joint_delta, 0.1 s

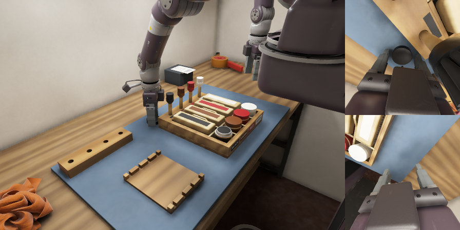R joints 24 36 32 115 -1 -4 -68, 313 -299 953, 1 0 -100, 70 -71 1, 70. L joints -16 84 14 45 0 36 -127, 539 54 828, -1 0 -100, -60 80 1, 71. Torso joints 871. Base. Camera -7 579 1276, 56 -66 -50, -77 -64 -2

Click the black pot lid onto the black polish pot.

L500500501501500496500500 B500500500
